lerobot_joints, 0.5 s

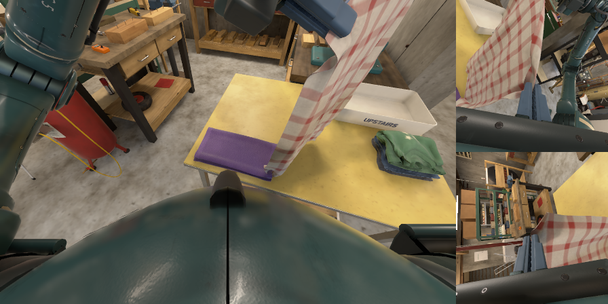R joints 105 78 -59 99 -71 69 65, 480 -343 1337, 75 50 -42, -13 -51 -85, 2. L joints 89 19 -51 119 -89 62 57, 308 -115 1270, 4 -90 -44, -76 -31 57, 3. Torso joints 406. Base. Head 0 54. Camera 102 0 1324, 58 0 -81, 0 -100 0
{"right_j1.pos": 104.9, "right_j2.pos": 77.9, "right_j3.pos": -58.8, "right_j4.pos": 99.2, "right_j5.pos": -70.8, "right_j6.pos": 69.4, "right_j7.pos": 64.8, "right_grip.pos": 2, "left_j1.pos": 89.0, "left_j2.pos": 18.7, "left_j3.pos": -51.1, "left_j4.pos": 118.8, "left_j5.pos": -88.8, "left_j6.pos": 62.2, "left_j7.pos": 57.0, "left_grip.pos": 3, "t1.pos": 406.3, "forward.pos": 0.0, "left.pos": 0.0, "turn_left.pos": 0.0, "pan.pos": 0.0, "tilt.pos": 54.3}

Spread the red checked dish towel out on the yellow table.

{"right_j1.pos": 107.6, "right_j2.pos": 86.6, "right_j3.pos": -55.6, "right_j4.pos": 106.5, "right_j5.pos": -70.7, "right_j6.pos": 75.0, "right_j7.pos": 79.0, "right_grip.pos": 0, "left_j1.pos": 89.9, "left_j2.pos": 21.8, "left_j3.pos": -50.5, "left_j4.pos": 119.6, "left_j5.pos": -89.7, "left_j6.pos": 64.3, "left_j7.pos": 38.6, "left_grip.pos": 4, "t1.pos": 406.3, "forward.pos": 0.0, "left.pos": 0.0, "turn_left.pos": 0.0, "pan.pos": 0.0, "tilt.pos": 54.3}
